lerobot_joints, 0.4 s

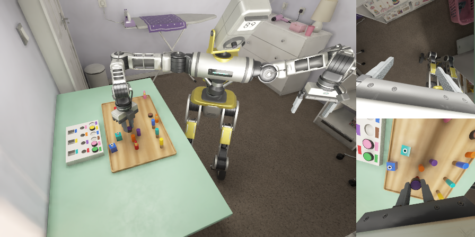R joints 92 81 -90 109 -89 91 -35, 381 -392 134, 0 0 -100, -90 44 0, 26. L joints 20 110 5 120 120 -102 31, 283 372 297, 0 0 -100, 0 -100 0, 110. Torso joints 338. Base. Camera 974 -52 781, -73 -13 -67, -19 98 3
{"right_j1.pos": 92.2, "right_j2.pos": 80.7, "right_j3.pos": -90.4, "right_j4.pos": 109.3, "right_j5.pos": -89.0, "right_j6.pos": 91.3, "right_j7.pos": -35.5, "right_grip.pos": 24, "left_j1.pos": 19.8, "left_j2.pos": 110.4, "left_j3.pos": 5.5, "left_j4.pos": 120.2, "left_j5.pos": 120.4, "left_j6.pos": -101.5, "left_j7.pos": 30.7, "left_grip.pos": 100, "t1.pos": 338.4, "forward.pos": 0.0, "left.pos": 0.0, "turn_left.pos": 0.0}

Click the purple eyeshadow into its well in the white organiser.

{"right_j1.pos": 91.6, "right_j2.pos": 90.4, "right_j3.pos": -87.6, "right_j4.pos": 100.9, "right_j5.pos": -89.3, "right_j6.pos": 93.8, "right_j7.pos": -53.5, "right_grip.pos": 0, "left_j1.pos": 19.8, "left_j2.pos": 110.4, "left_j3.pos": 5.5, "left_j4.pos": 120.2, "left_j5.pos": 120.4, "left_j6.pos": -101.5, "left_j7.pos": 30.7, "left_grip.pos": 100, "t1.pos": 338.4, "forward.pos": -0.1, "left.pos": 0.1, "turn_left.pos": 0.0}
